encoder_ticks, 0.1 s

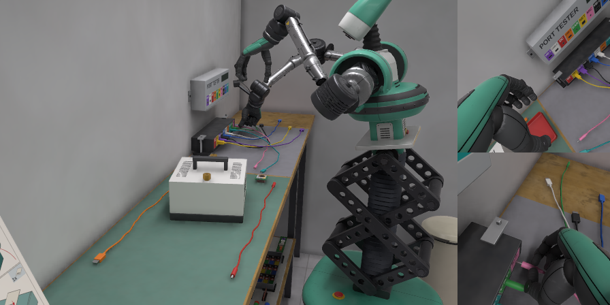R joints 110 12 -117 86 -111 82 -13, 595 -36 26, 37 25 -89, 21 -96 -18, 0, tips 17 36 106, 19 54 108, 6 45 64, -10 43 58, -21 41 53. L joints -30 84 85 131 94 -96 36, 373 332 308, 0 0 -100, -100 0 0, 61, tips 15 -9 125, 21 -85 126, 4 -85 125, -12 -86 122, -27 -87 110. Torso joints 193. Base. Camera -232 1736 538, 42 -85 -30, -89 -45 1
3303,2188,716,3030,790,2976,1895,0,17,36,106,19,54,108,6,45,64,-10,43,58,-21,41,53,1702,3008,3019,3544,3116,956,2458,61,15,-9,125,21,-85,126,4,-85,125,-12,-86,122,-27,-87,110,193,0,0,2048

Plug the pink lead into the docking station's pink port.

3302,2185,716,3025,790,2975,1893,0,19,40,104,19,50,105,6,45,65,-10,43,58,-21,41,53,1702,3008,3018,3543,3115,956,2457,61,15,-9,125,21,-84,126,4,-84,125,-12,-86,122,-27,-87,109,193,0,0,2048
